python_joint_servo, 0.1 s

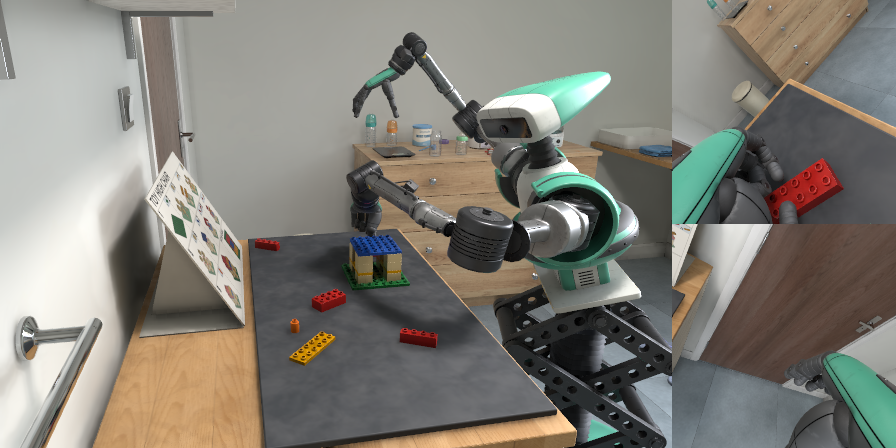R joints 143 54 -76 87 -92 103 -148, 541 -278 312, 0 -1 -100, 100 0 0, 96, tips 15 -12 123, 21 106 124, 4 106 125, -13 107 122, -28 104 102. L joints 117 53 -89 104 120 -67 -39, 509 93 43, 0 -1 -100, -6 100 -1, 11, tips 17 -28 106, 17 -65 108, 7 -44 74, -9 -40 66, -21 -39 59. Torso joints 120. Base. Camera 391 1316 513, 16 -93 -32, -99 -17 -1
right.servo_j([2.488, 0.940, -1.323, 1.516, -1.605, 1.792, -2.579])
right.gripper.move(0.096)
right.move_thumb(0.015, -0.012, 0.123)
right.move_index(0.021, 0.106, 0.124)
right.move_middle(0.004, 0.106, 0.125)
right.move_ring(-0.013, 0.107, 0.122)
right.move_little(-0.028, 0.104, 0.102)
left.servo_j([2.038, 0.922, -1.551, 1.811, 2.095, -1.162, -0.677])
left.gripper.move(0.011)
left.move_thumb(0.017, -0.028, 0.106)
left.move_index(0.017, -0.065, 0.108)
left.move_middle(0.007, -0.044, 0.074)
left.move_ring(-0.009, -0.040, 0.066)
left.move_little(-0.021, -0.039, 0.059)
torso.move(0.120)
base.move(0.000, 0.000, 0.000)

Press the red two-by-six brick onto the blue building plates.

left.servo_j([2.019, 0.920, -1.557, 1.813, 2.081, -1.144, -0.682])
left.move_ring(-0.010, -0.040, 0.065)
left.move_little(-0.021, -0.040, 0.059)
